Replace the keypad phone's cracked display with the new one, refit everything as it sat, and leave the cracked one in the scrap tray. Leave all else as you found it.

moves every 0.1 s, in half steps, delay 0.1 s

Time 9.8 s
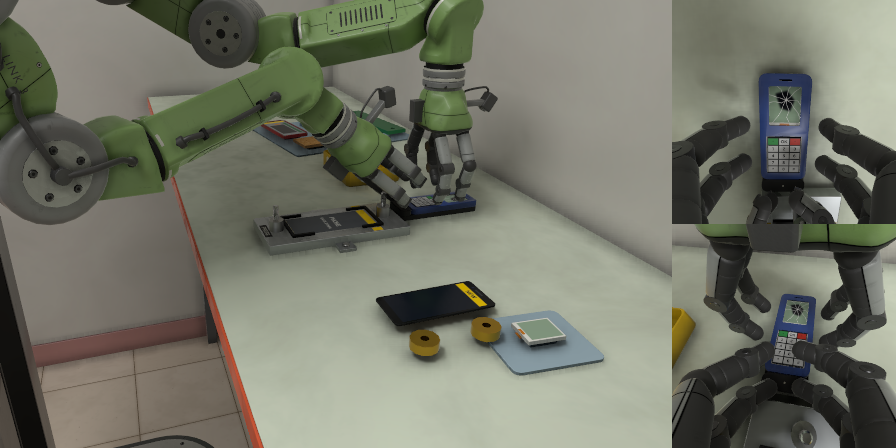C523 R526579457563567539552500415014t518485646i518515647m482514646r482486646e434545377 L540581462501600500535500406057t518537647i518463647m482463647r482537647e463524470

R494516498
R495518497r500499501
R495518497498500503500m500501501
hold
Rr500498501
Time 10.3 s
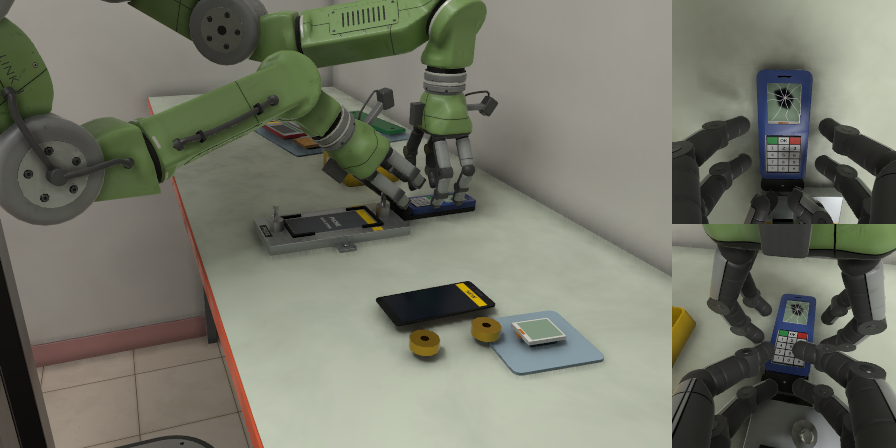C523 R526579457564566539552500415014t518485646i518515647m482515646r482487646e433545377 L540581462500600500535500406057t518537647i518463647m482463647r482537647e463524470

L500500500
Rr500497501
Rm500501502r500497502 L500504500
Rr500496502 L499512502502498501500
Rm500502502 L499518502
Rr500496502 L502518501500500500500
Rr500496502 L500512500t500494500i500506500m500506500r500494500
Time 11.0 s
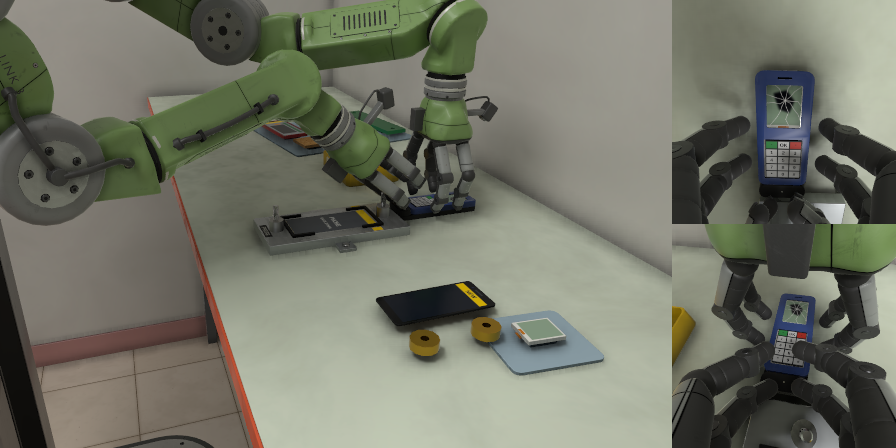C523 R526579457564566539552500415014t518485646i518515647m482514646r482486646e433545377 L540584462500600501535501406057t518537647i518463647m482463647r482537647e464524470

Rm500503502 L499508502t500489500i500511500m500511500r500489500
Rr500495502 Lt500488500i500512500m500512500r500488500
Lt500488500i500504500m500508500r500488500
Rm500504502 Lt500493498i500511497m500511497r500490497
Lt500478491i500533487m500533487r500469487
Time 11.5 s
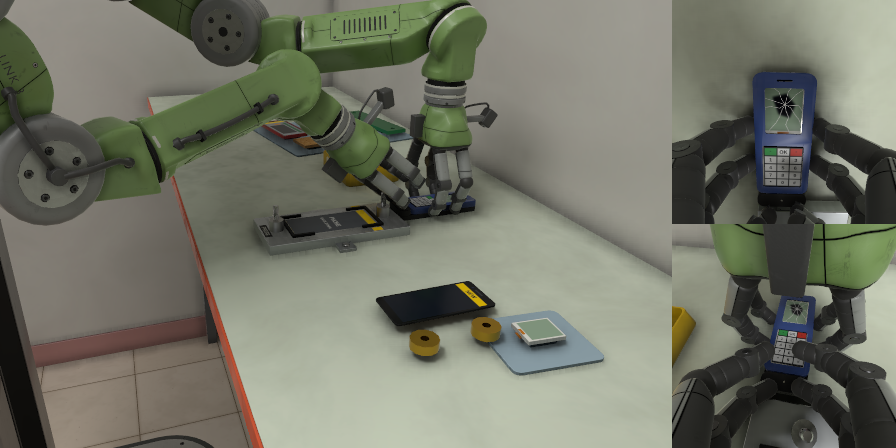C523 R526579457564566539552500415014t518485646i518515647m482514647r482486646e434545377 L540585462500600500535500406044t518528648i518468647m482469648r482529648e464525470

Lt500466483i500551473m500550473r500453474
Rm500505502 Lt500462480i500554468m500554468r500449469
Rr500495502 L500498500499500502500i500553469m500553469
L500496500498500506500r500450470
L502492501497500508500
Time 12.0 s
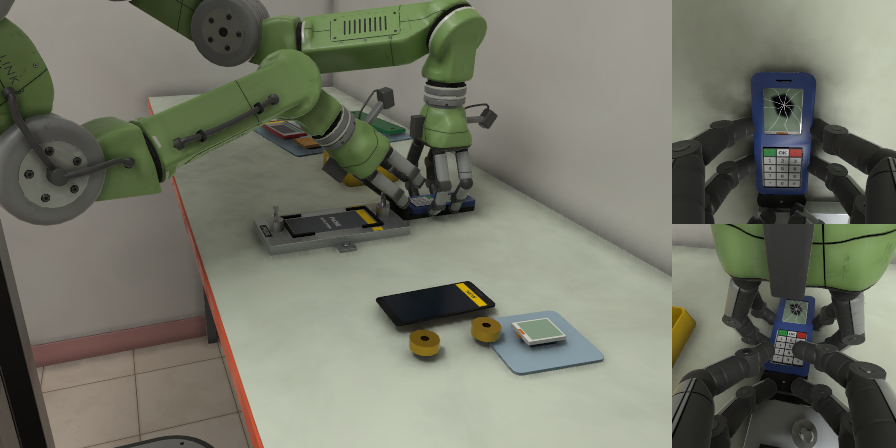C523 R526579457564566539552500415014t518485646i518515647m482514647r482485646e433545377 L540586462499600500535500406041t519527646i518470646m482470646r482527646e465524470

Rm500506502 L502490501496500509500
L502488501495500507500
L502492501498500506500
L499494502
Rm500506502 L500492500500500500500
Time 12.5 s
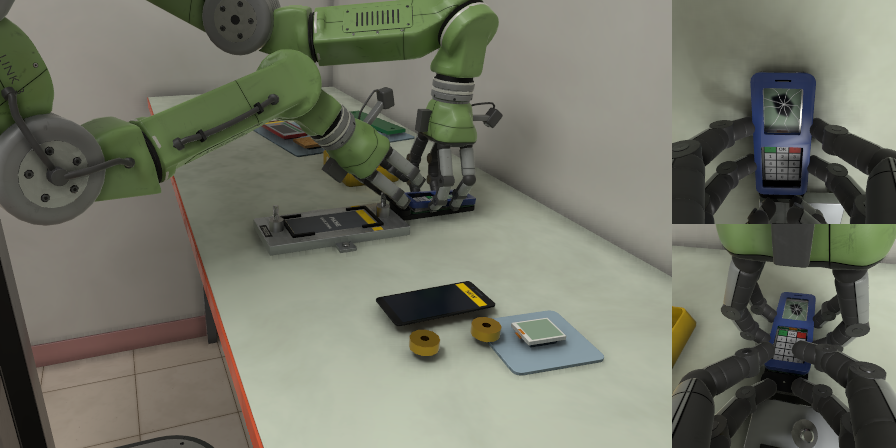C523 R526579457564566539552500415014t518485646i518515647m482514647r482485647e433545377 L540584462492600498535501406041t519527646i518470646m482470646r482527646e468520471

L497492500501500496500
L497490500502500494500
Rm500506502 L497494500502500494500
Rm500506502 L498498499
hold
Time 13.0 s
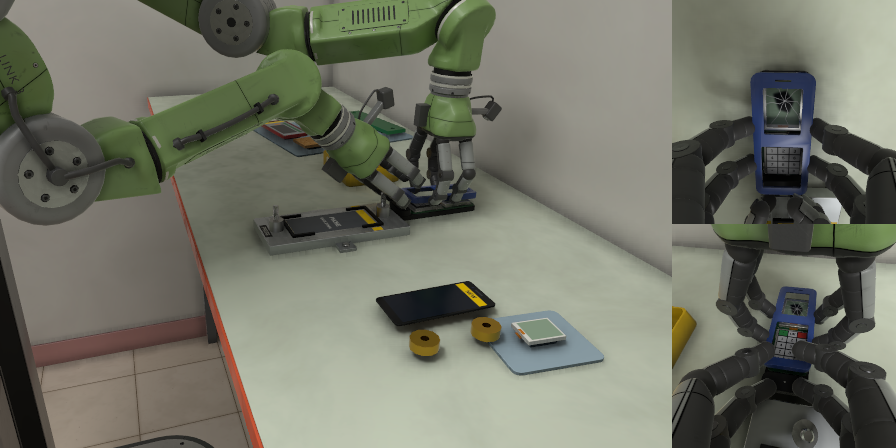C523 R526579457564566539552500415014t518485646i518515647m482515647r482485647e433545377 L540582462496600499535500406041t519527646i518470646m482470646r482527646e466522471

hold
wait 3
L502500501
hold
hold
hold
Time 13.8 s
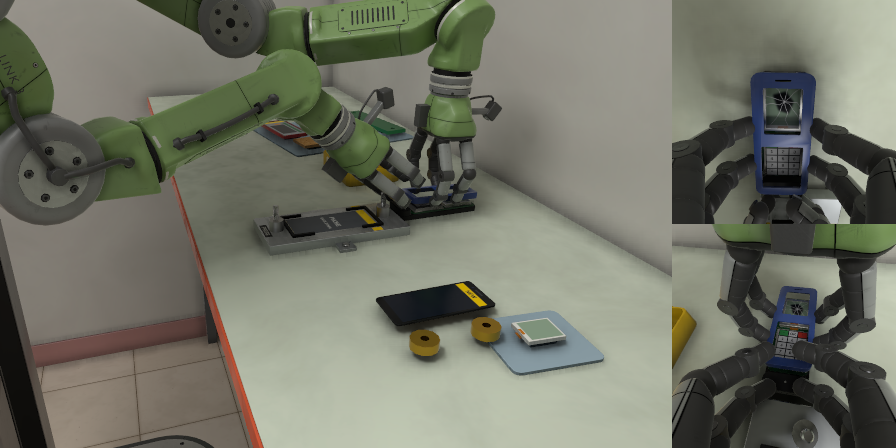C523 R526579457564566539552500415014t518485646i518515647m482515647r482484647e433545377 L540582462496600499535500406041t519527646i518470646m482470646r482527646e466522471

L506496509t500466484i500550473m500549473r500453474
Rt500497500i500503500m500509501r500493501 L511490520501500498500t500468486i500547476m500547476r500456477
R495508497t500491500i500509500m500515501r500487501 L507478529501500491500t500469487i500546478m500546478r500457479
R497496498t500490500i500510500m500519501r500483501 L495468535504502483500t500470488i500544479m500544479r500459480
R500488497495502507500m500518501r500483501 L485460553507502476500t500471488i500543480r500460481
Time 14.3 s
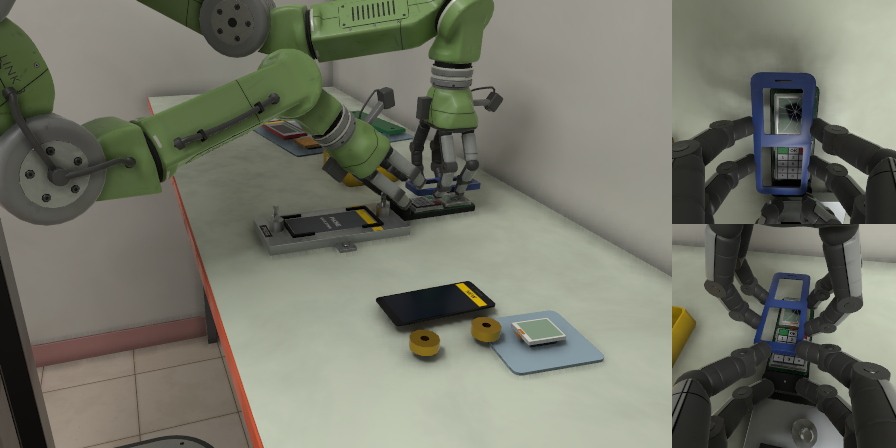C523 R526579457563567539552500415027t518478646i518521647m482524647r482476647e433544377 L542578468502600500535499406041t519527646i518470646m482470646r482527646e463524473

R504484501495502511500r500491500 L481458572509504470500t500472488m500543480
R513482506493504517500m500497499r500502499 L478458587509504467500i500542481m500542481r500461482
R521484512490504525500m500492499r500506499 L477462596510504465500
R531486515487506530500 L478466597510504465500
R536490515484506533500m500495500r500504500 L479470593510504468500
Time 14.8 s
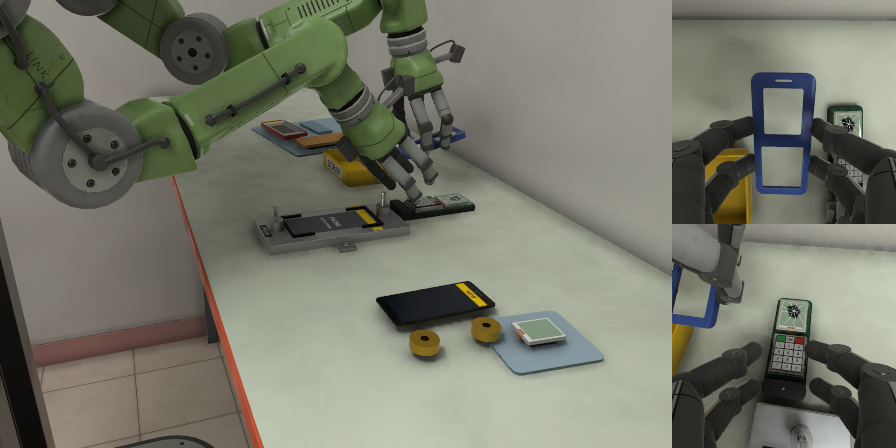C523 R530576459551580531549503413034t518475646i518525647m482528646r482473647e444543388 L537567490533594507531497405041t519527646i518470646m482470646r482527646e445535480

R538492515483508535500r500502500 L482474578510502472500t500473489i500541482
R538494515483508535500 L485478563507502476500
R538496515483508535500 L489482546507502480500
R538498515483508535500 L493486531505500486500
R537502514484508533500 L494492515
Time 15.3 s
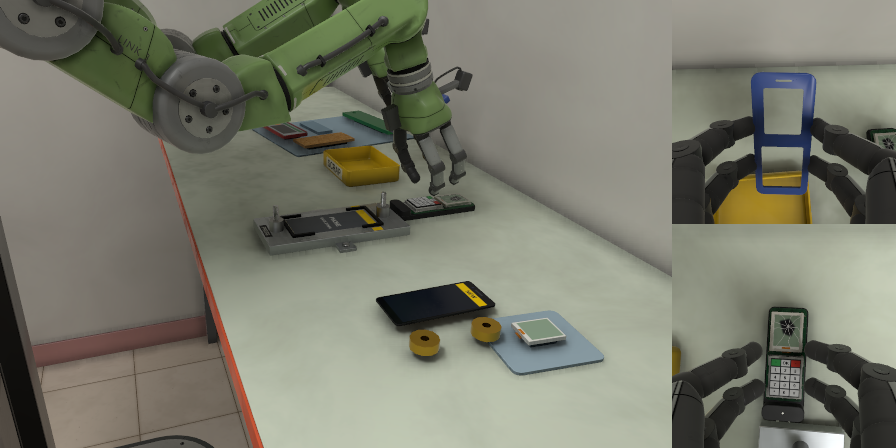C523 R540575463524596515542503409034t518475646i518525647m482526647r482474647e467533406 L535562506551585512528496404041t519527646i518470646m482470646r482527646e434540483

R534506511484508530500
R528508510484508526500
R521506508488506521500 Lm500541481r500462483
R512506504491504516500
R506506502493502510500
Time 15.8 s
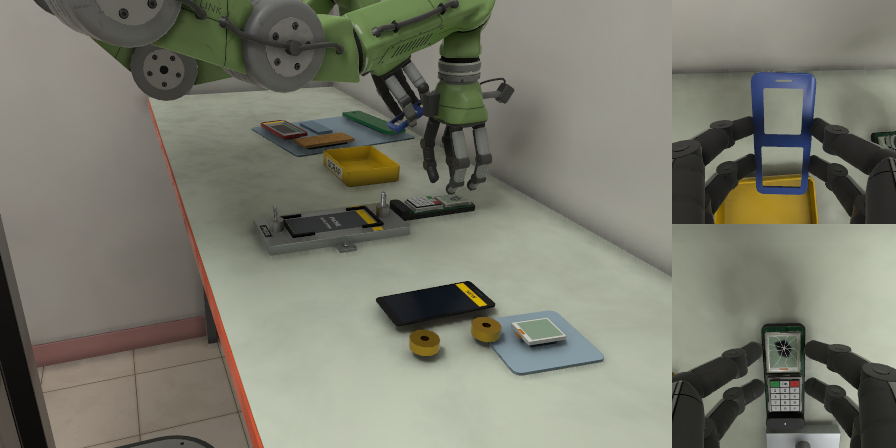C523 R547578465502600501536500407034t518475646i518525647m482526647r482474647e484521417 L535561507551585512528497404041t519527646i518470646m482470646r482527646e434540483

R501504498497502505500
hold
hold
hold
hold
R496512502501498498500
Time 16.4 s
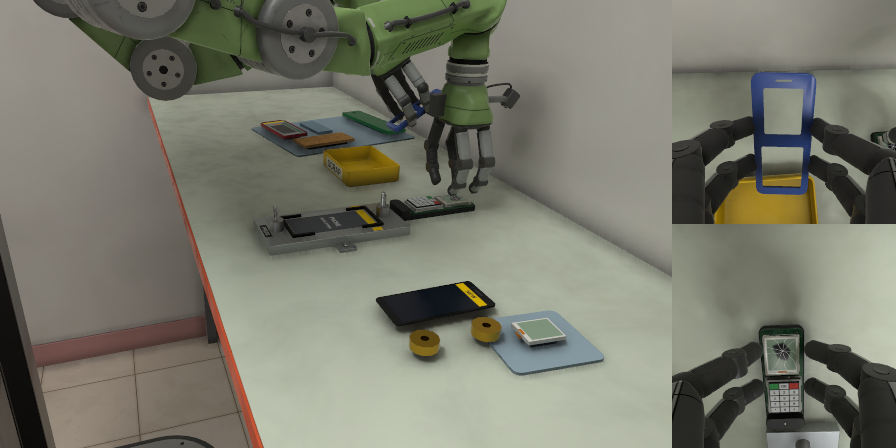C523 R547578465500600500535500406034t518475646i518525647m482526647r482474647e486519418 L535561507551585512528497404041t519527646i518470646m482470646r482527646e434540483

R494522501
R496522499500498500500
R498514499t500502500i500497500m500497500r500503500
R498510499t500508500i500492500m500492500r500508500
R498504499t500512500i500488500m500488500r500512500
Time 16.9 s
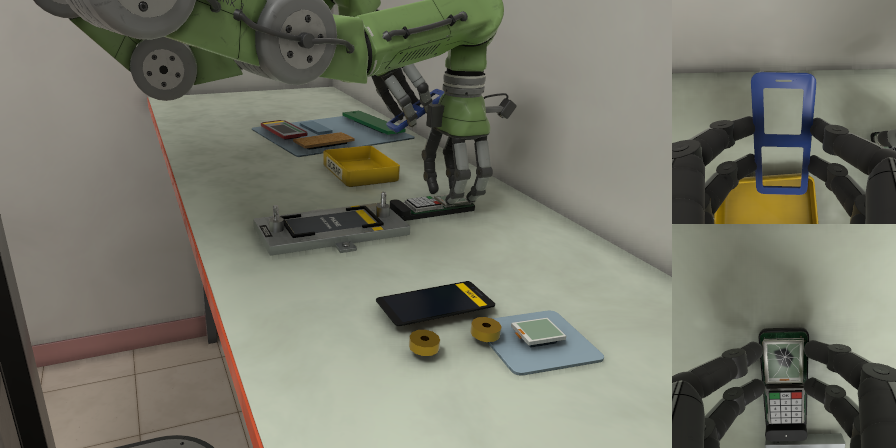C523 R547583465500600500536500407032t518476646i518524647m482524647r482476647e485521418 L535561507551585512528497404041t519527646i518470646m482470646r482527646e434540483

Rt500502499i500496499m500496499r500503499
R497504498t500506498i500490497m500490497r500510497
Rt500506497i500488495m500488495r500512495
Rt500508498i500487496m500487496r500514496
Ri500486495m500485495r500515495
Rt500508497i500485495r500516495
R497502498
R497496498
R498490496
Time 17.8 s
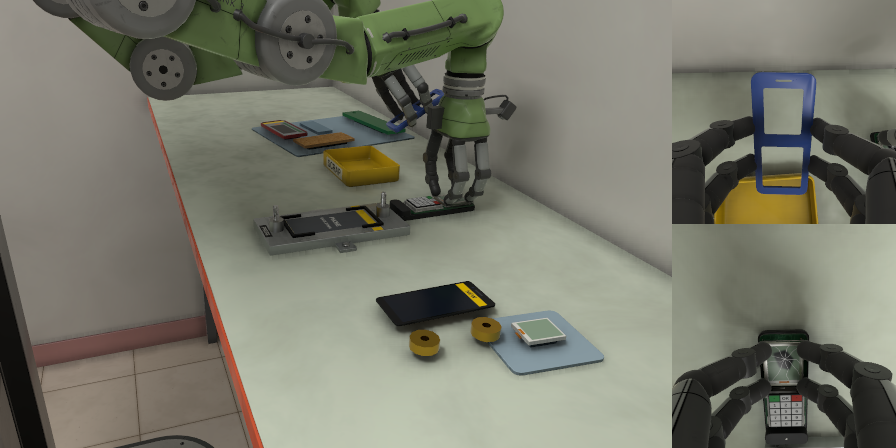C523 R547583465500600500536500407020t518482646i518519647m482519647r482480647e485521418 L535561507551585512528497404041t519527646i518470646m482470646r482527646e434540483

R502482487
R508480474
R514488456
R519498445
R519508445
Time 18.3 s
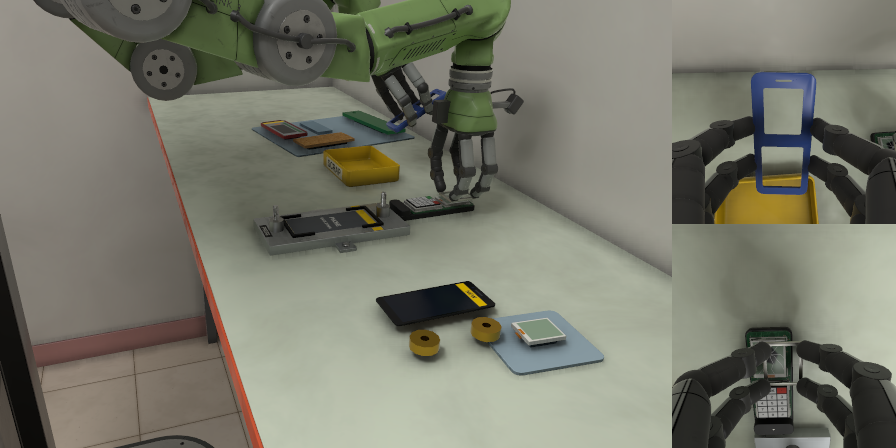C523 R550580459500600500536500407020t518482646i518519647m482519647r482480647e485521414 L535561507551585512528496404041t519527646i518470646m482470646r482527646e434540483

R516518453
R510522468
R505522482
R500514493
R500508497i500486495m500486495
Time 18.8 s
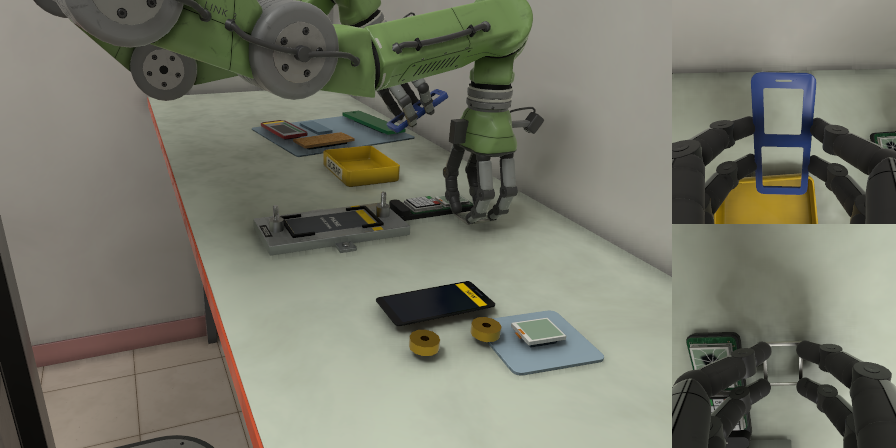C523 R553585450500600500536500407020t518482646i518519647m482519647r482480647e486523411 L535561507551585512528497404041t519527646i518470646m482470646r482527646e434540483

Rt500505498i500491496m500491496r500511496
R498500499t500498500i500500499m500500499r500502499
Rt500493501i500506500m500506500r500496500
Rt500492500i500507500m500507500r500495499
Ri500507501r500494500
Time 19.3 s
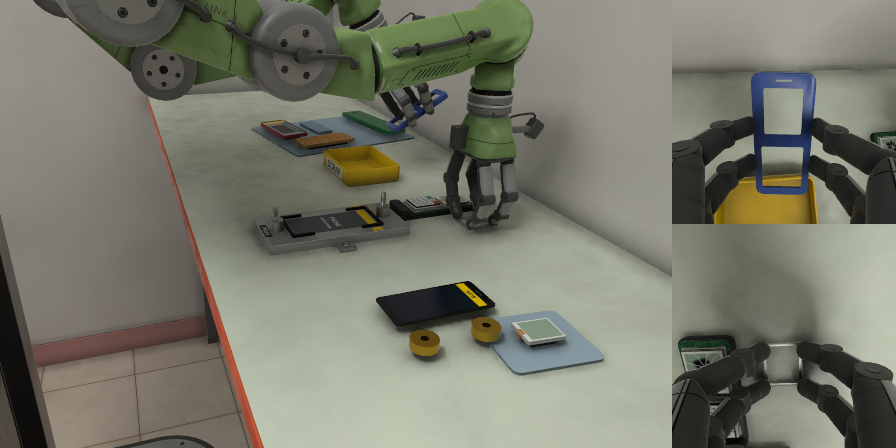C523 R553586450500600500536500407026t518478647i518521646m482521646r482479647e486523411 L535561507551585512528497404041t519527646i518470646m482470646r482527646e434540483

Rt500498500r500497500
Ri500501500
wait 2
R498492499
R497484500
R494476508
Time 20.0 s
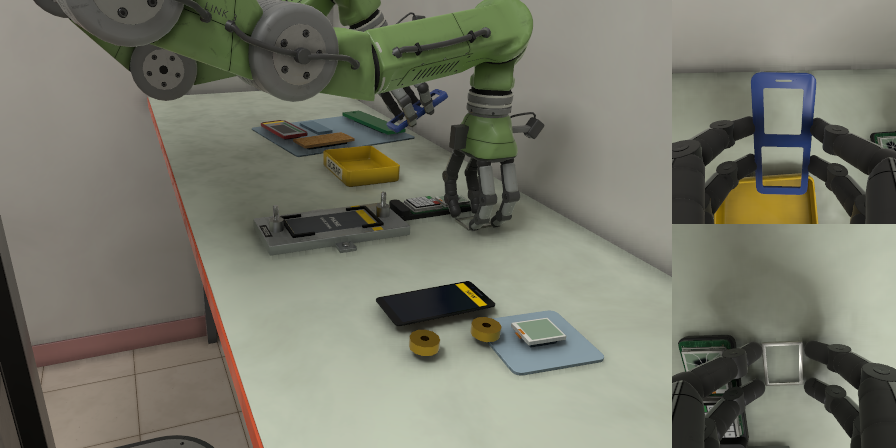C523 R553585450500600500536500407034t518475647i518525646m482526646r482475646e486523411 L535561507551585512528497404041t519527646i518470646m482470646r482527646e434540483

R491472516
R484472533
R479478547
R478484553
R479492547
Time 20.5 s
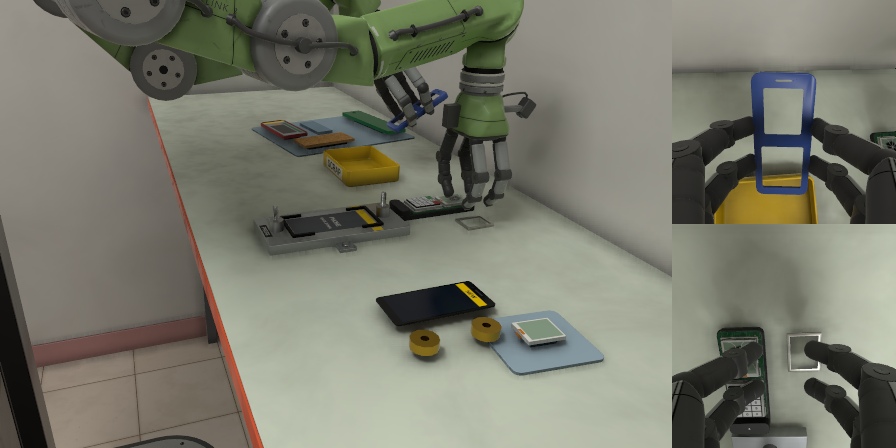C523 R550579458500600500536500407034t518475647i518525646m482526646r482475646e486520416 L535561507551585512528497404041t519527646i518470646m482470646r482527646e434540483

R483500535
R488500524
R494500513
hold
hold
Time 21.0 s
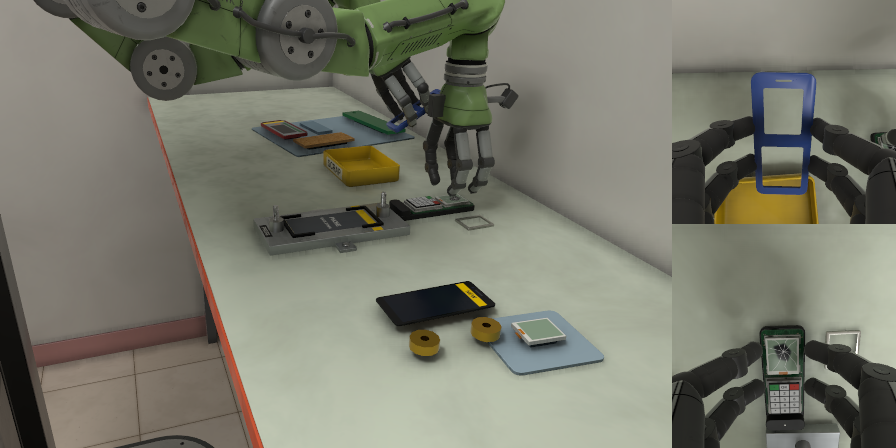C523 R547579465500600500536500407034t518475647i518525646m482526646r482475646e485520419 L535561507551585512528497404041t519527646i518470646m482470646r482527646e434540483

hold
hold
hold
R500498497
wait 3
R496510499
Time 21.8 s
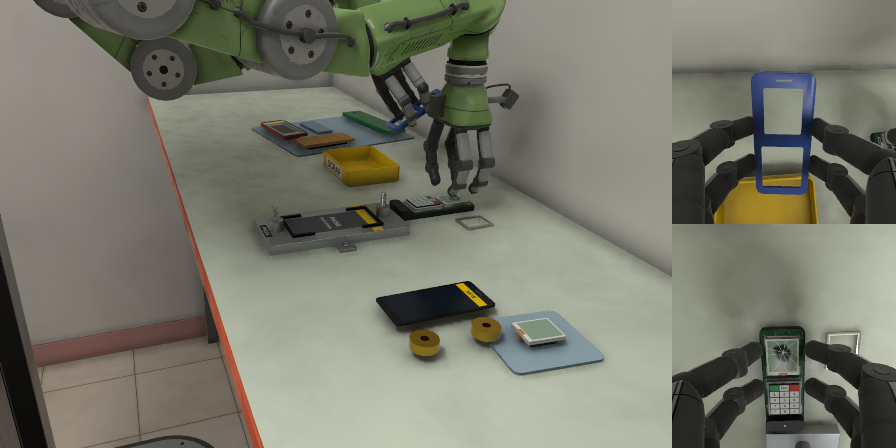C523 R547579465500600500536500407034t518475647i518525646m482526646r482475646e485520418 L535561507551585512528497404041t519527646i518470646m482470646r482527646e434540483

R494520498
R494522498
R497514498t500503500i500498500m500498500r500503500
R498508499t500508500i500492500m500492500r500508500
R498504499t500512500i500488500m500488500r500512500
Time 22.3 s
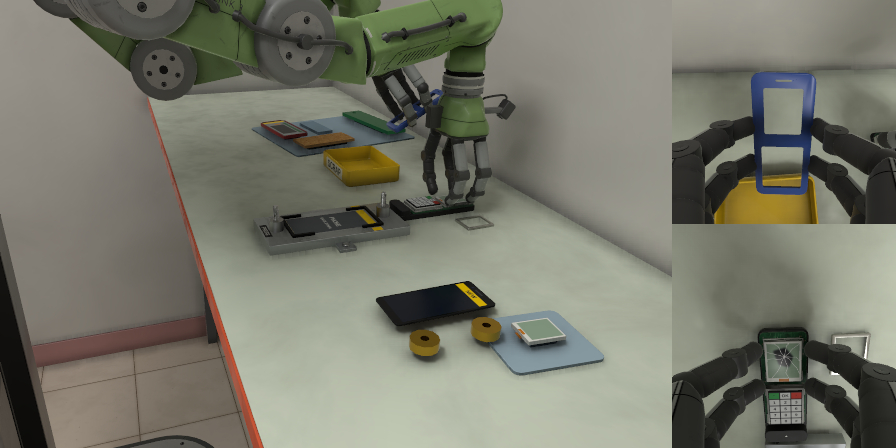C523 R547583465500600500536500407032t518476647i518524646m482525646r482476647e485521418 L535561507551585512528497404041t519527646i518470646m482470646r482527646e434540483

R498502499t500502500i500498500m500497500r500502500
Rt500505498i500492498m500493498r500507498
Rt500507497i500488496m500489496r500512496
Rt500509497i500487496m500487496r500513496
Rt500509497i500486495m500486495r500515495
hold
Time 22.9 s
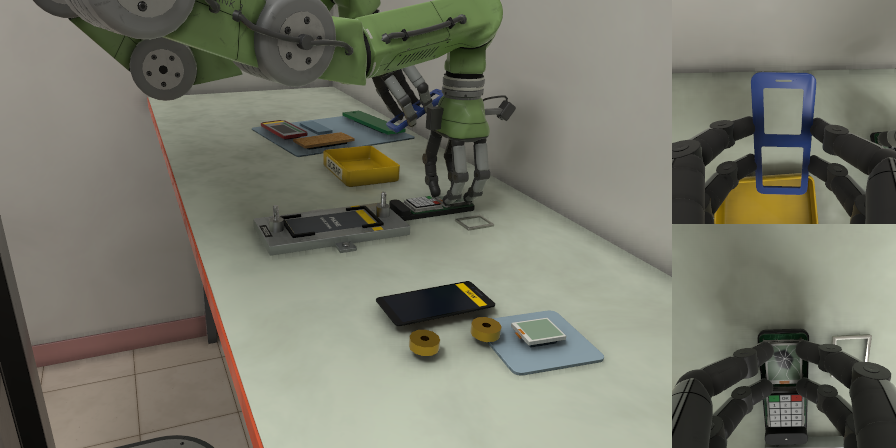C523 R547583465500600500536500407017t518484646i518518646m482518646r482482647e485521418 L535561507551585512528497404041t519527646i518470646m482470646r482527646e434540483

R497502498 L499498502
R497496498 L492498514502498501500
R497490498 L485500531502496501500
R497482500505498493500 L475498553504492501500
R493478503508496489500 L469498571504490501500
R484474509513494482500 L462498586506488502500
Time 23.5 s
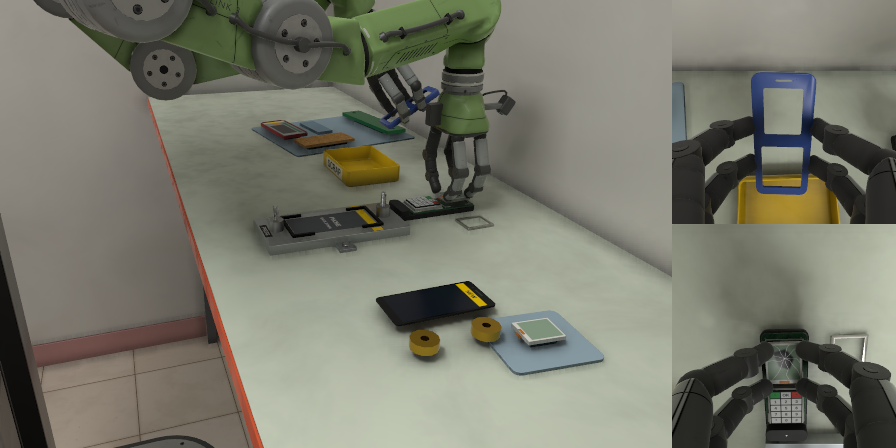C523 R546580466504600503537501407017t518484646i518518646m482518646r482482647e482523417 L530561518550585517533499406041t519527646i518470646m482470646r482527646e432540485

R479468517516492477500 L459498596505486503500
R465464529516488474500 L458496598506486502500
R455460544514482476500 L462498593506486502500
R443460557510478485500 L465498581506488502500
R435464569506476495500 L472498568506490502500
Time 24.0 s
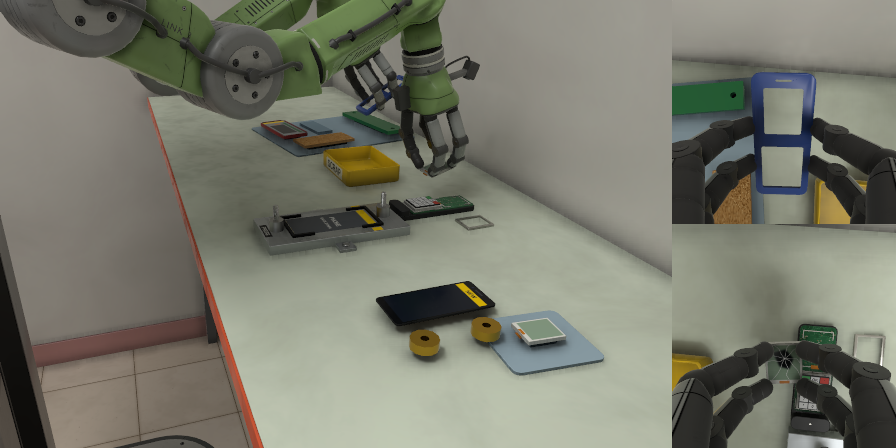C523 R537571476522596518550504414017t518484646i518518646m482518646r482482647e469529412 L520561543546585526544504410041t519527646i518470646m482470646r482527646e430539491

R433472575504476501500 L480498549504494501500
R432478577504474501500 L486500534503494502500
R431486574507474500500 L491498516
R433492571510476497500
R443498557512480494500 L498496496501500498500
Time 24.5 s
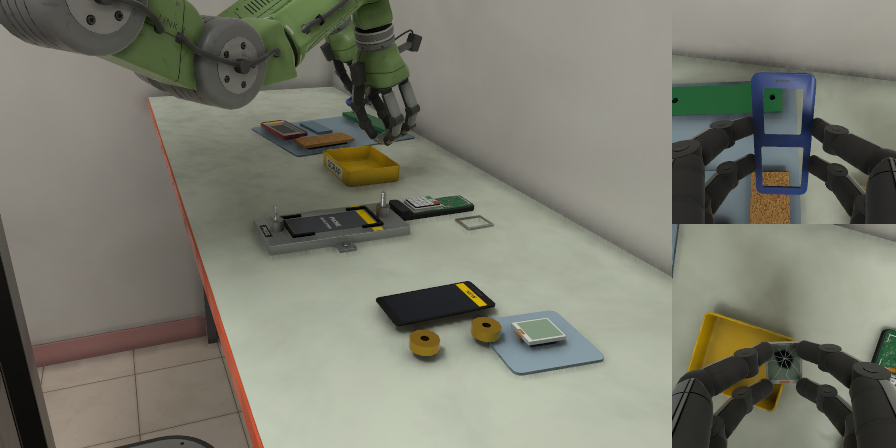C523 R519566496518595527568507427017t518484646i518518646m482518646r482482647e465528419 L517561551544585529548506412041t519527646i518470646m482470646r482527646e430539493

R455504544511482491500
R469510527509486491500
R481508516506490495500
R491506506504496498500 Lt500473490i501541481m501542480r501462483
hold
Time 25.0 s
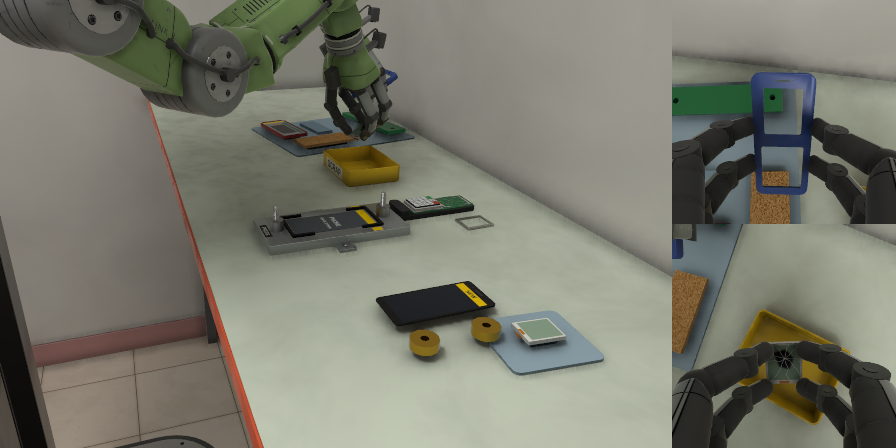C523 R512568504521591535576507436017t518484646i518518646m482518646r482482647e461531418 L517561551544585530548506412041t519527646i518470646m482470646r482527646e430539493

hold
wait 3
R501498496 L499498494
hold
hold
hold
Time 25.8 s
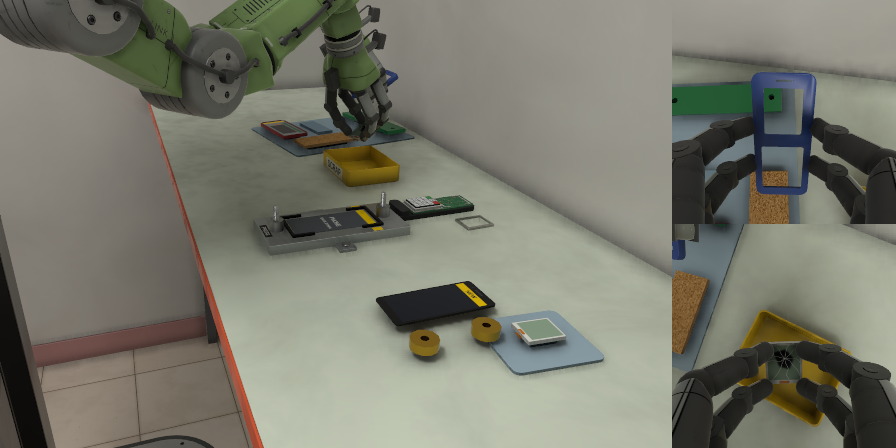C523 R512568504521591535576508436017t518484646i518518646m482518646r482482647e461531418 L517561551544585530548506412041t519527646i518470646m482470646r482528646e430539493

R498504499496500502500
R500512500489500505500
R500520500483502510500
R502522501478504514500 L498498499
R502528501473504518500
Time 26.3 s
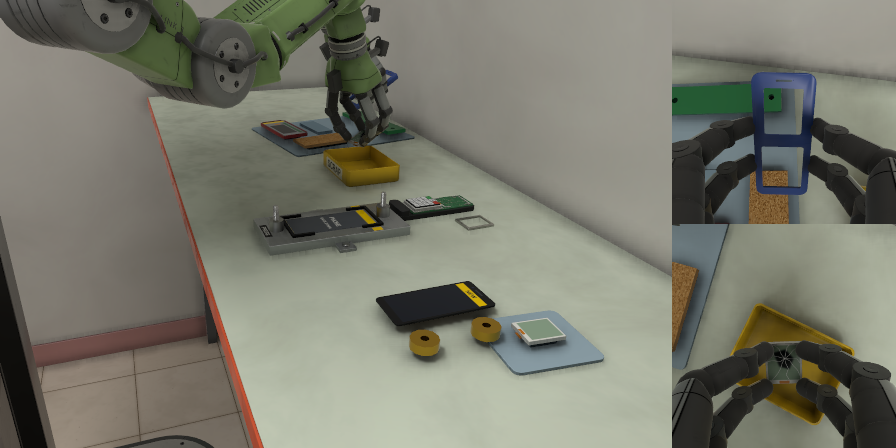C523 R512572504515596524575505434017t518484646i518518646m482518646r482482647e464527424 L517561551544585530548506412041t519527646i518470646m482470646r482528646e430539493

R500532500472504519500
R500536500474504516500
R501538498479504512500
R498534499484502509500
R500526497491502506500
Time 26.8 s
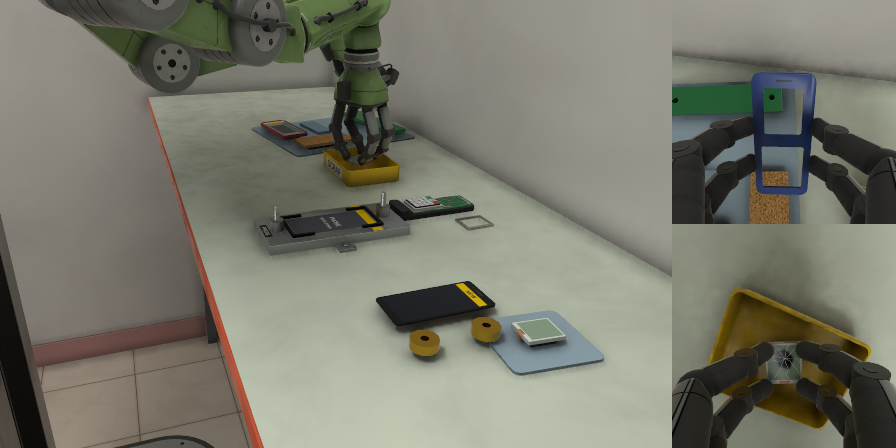C523 R512582504502600502572500431017t518484646i518518646m482518646r482482647e471518436 L517561551544585530548506412041t519527646i518470646m482470646r482528646e430539493

R500516497495500504500
R498508496
Rt500505498i500491496m500491496r500510496
Rt500496500i500500499m500500499r500500499
Rt500491501i500507500m500507500r500494500
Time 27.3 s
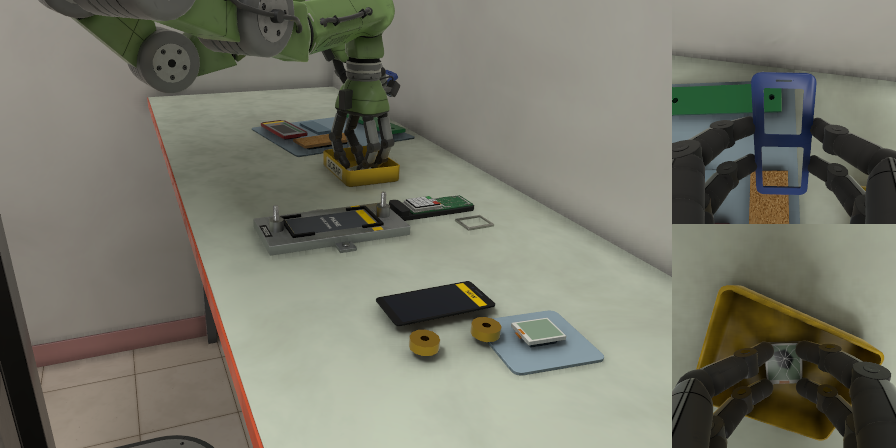C523 R512584504500600500572500431018t518484646i518518646m482518646r482481647e472517438 L517561551544585530548506412041t519527646i518470646m482470646r482528646e430539493

Rt500490501i500508501m500508501r500493500
Ri500508501r500493501
R500500497t500497500i500504500r500496500
Ri500501500m500501500 Li501541482m501541481r501462483
Li501541482m501541481r501462483
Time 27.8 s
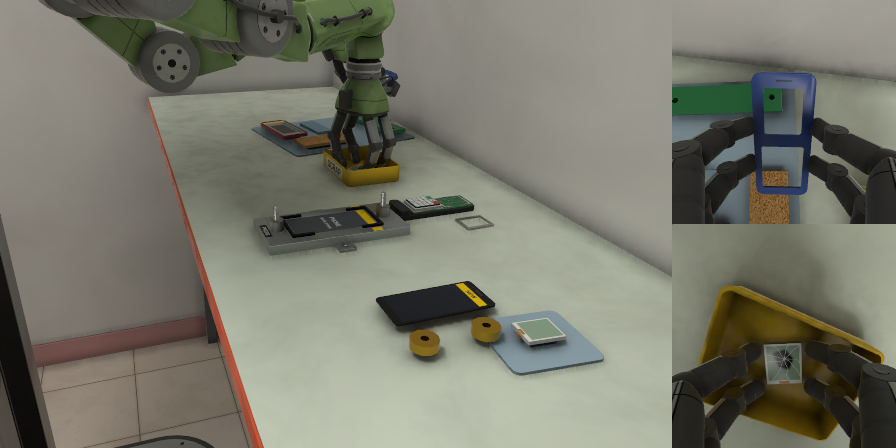C523 R512584504500600500572500431035t518474647i518525647m482525647r482474646e472517438 L517561551544585530548506412041t519527646i518470646m482470646r482528646e430539493

Li501541481m501541480r501462483
Li501541481m501542480r501462483
Li501541481m501541480r501462483
Li501541482m501541481r501462483
R500496497
R500488497
R498480499 Li501541482m501541481r501462483
R497466498 Li501541482m501541481r501462483
R498456496501500498500 Li501541482m501541481r501462483
R501462488507502493500 Li501541482m501541481r501462483
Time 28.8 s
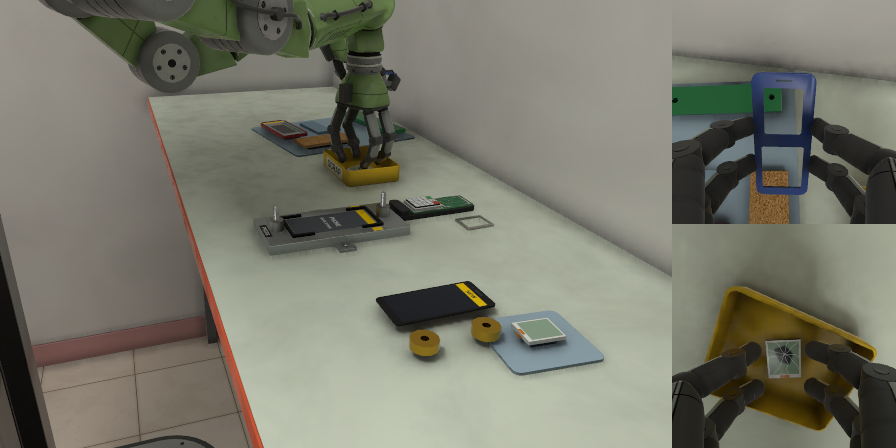C523 R512579504500600500572500431035t518474647i518525647m482525647r482474646e472516437 L517561551544585530548506412041t519527646i518470646m482470646r482528646e430539493

R503474478516504487500 Li501541482m501541481r501462483
R506480463521506483500 Li501541482m501541481r501462483
R510478451527508480500 Li501541482m501541481r501462483
R514478439526508477500 Li501541482m501541481r501462483
R518480429527508475500 Li501541482m501541481r501462483
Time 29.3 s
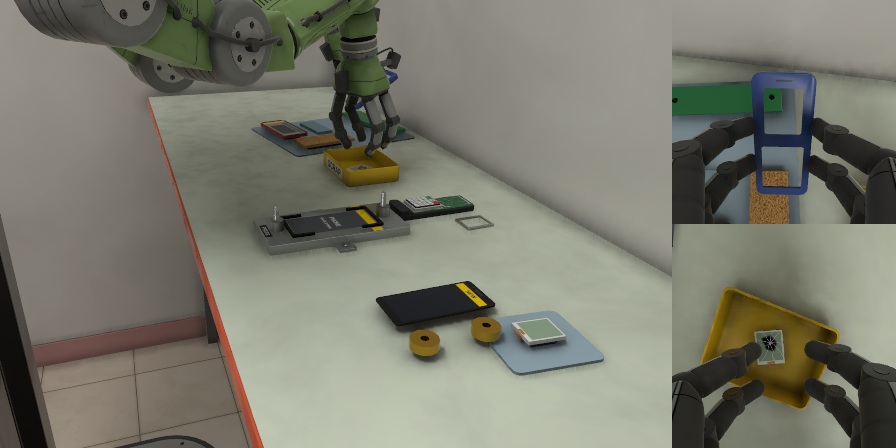C523 R514572497515597518569503428035t518474647i518525647m482525647r482474646e463528419 L517561551544585530547506412041t519527646i518470646m482470646r482528646e430539493

R522482420526510474500 Li501541482m501541481r501462483
R523484411524512476500 Li501541482m501541481r501462483
R527486402520512478500 Li501541482m501541481r501462483
R529488396514512480500 Li501541482m501541481r501462483
R531492393506512487500 Li501541482m501541481r501462483
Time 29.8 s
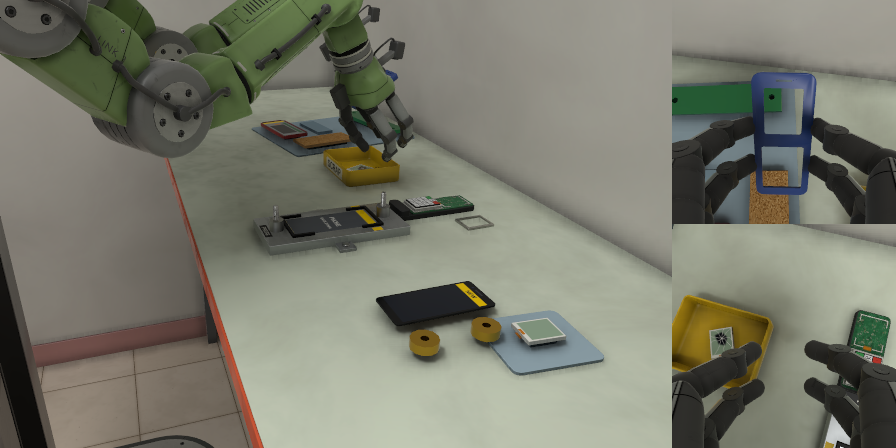C523 R522567474537586535563505422035t518474647i518525647m482526647r482474646e449539395 L517561551544585530548506412041t519527646i518470646m482470646r482528646e430539493

R532494395500514493500 Li501541482m501541481r501462483
R533494396496514495500 Li501541482m501541481r501462483
R533496396495512497500 Li501541482m501541481r501462483
R532498395494512498500 Li501541482m501541481r501462483
R532500395494514498500 Li501541482m501541481r501462483
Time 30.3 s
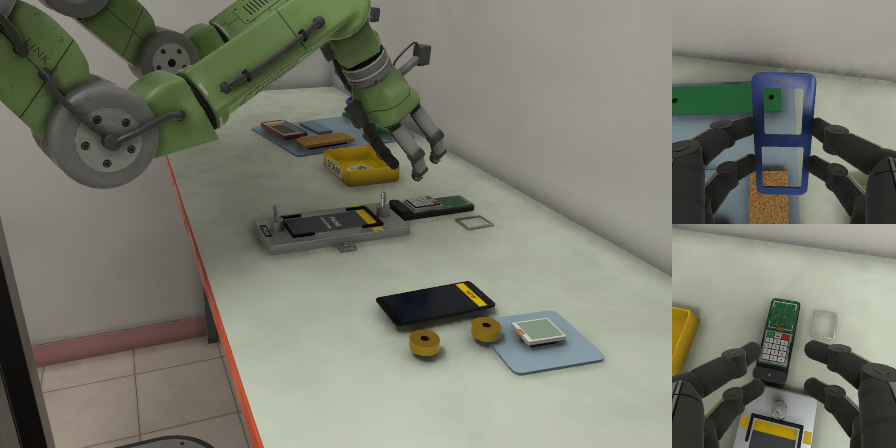C523 R531566447545584531554502416035t518474647i518525647m482526647r482474646e442539385 L517561551544585530548506412041t519527646i518470646m482470646r482528646e430539493

R532502395495514497500 Li501541482m501541481r501462483
R532504395495514497500 Li501541482m501541481r501462483
R532506395494514498500 Li501541482m501541481r501462483
R533506396494514498500 Li501541482m501541481r501462483
R533510396492514504500 Li501541482m501541481r501462483
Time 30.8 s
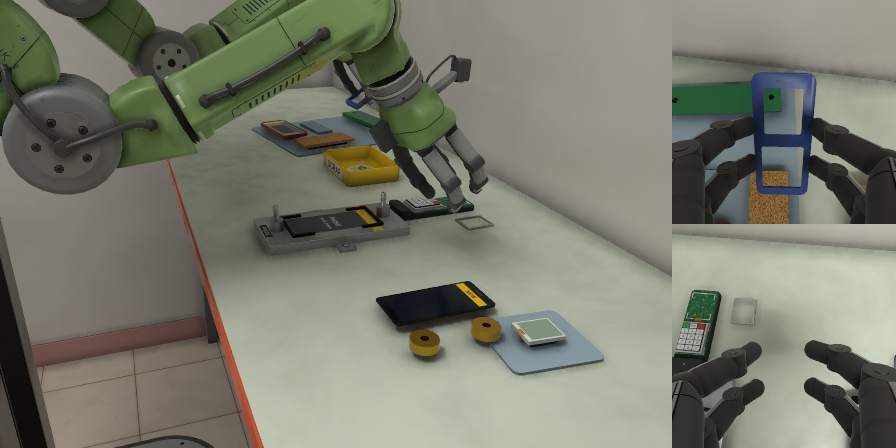C523 R540566419550584522543497410035t518474647i518525647m482526647r482474646e438539384 L517561551544585530548506412041t519527646i518470646m482470646r482528646e430539493

R532512398490514510500 Li501541482m501541481r501462483
R533512401489512519500 Li501541482m501541481r501462483
R534514406488512528500 Li501541482m501541481r501462483
R531514414487512532500 Li501541482m501541481r501462483
R527514424488512535500 Li501541482m501541481r501462483
